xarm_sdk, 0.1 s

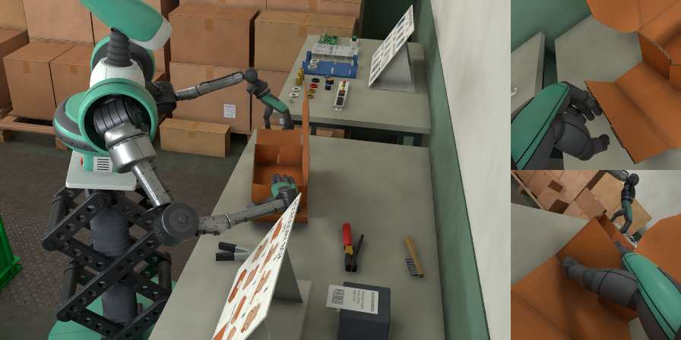R 491 -103 1, 13 41 -90, 1 91 41, 78, tips 78 58 97, 17 148 90, 3 153 102, -18 145 97, -32 126 82. L 562 317 59, -5 -13 -99, -94 33 0, 31, tips 15 -24 124, 21 -70 126, 4 -70 126, -12 -71 122, -28 -73 109. Base. Camera 158 -1586 993, 15 86 -49, 99 -16 2
right.set_servo_cartesian([491.4, -103.1, 1.2, 155.3, 6.6, 176.4])
right.set_gripper_position(692)
right.move_thumb(78.2, 57.7, 97.3)
right.move_index(17.5, 148.3, 90.0)
right.move_middle(3.5, 153.4, 101.6)
right.move_ring(-17.9, 144.7, 97.2)
right.move_little(-32.3, 125.8, 82.2)
left.set_servo_cartesian([562.0, 317.1, 59.3, 179.8, -8.0, -109.5])
left.set_gripper_position(276)
left.move_thumb(15.0, -23.8, 124.1)
left.move_index(20.8, -70.0, 125.7)
left.move_middle(3.6, -70.0, 125.5)
left.move_ring(-12.5, -70.6, 121.9)
left.move_little(-27.8, -72.6, 109.2)
base.move(0.0, 0.0, 0.0)

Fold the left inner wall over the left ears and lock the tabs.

right.set_servo_cartesian([489.2, -102.6, -6.1, 155.6, 6.2, 176.5])
right.set_gripper_position(703)
right.move_thumb(73.6, 57.2, 100.2)
right.move_index(30.8, 151.8, 84.6)
right.move_middle(4.1, 153.6, 101.5)
right.move_ring(-17.9, 144.8, 97.1)
right.move_little(-43.0, 127.8, 77.6)
left.set_servo_cartesian([562.6, 316.1, 53.5, 180.0, -8.1, -108.6])
left.set_gripper_position(271)
left.move_thumb(15.0, -23.1, 124.1)
left.move_index(20.8, -70.1, 125.7)
left.move_ring(-12.8, -70.8, 122.1)
left.move_little(-27.8, -72.8, 109.2)
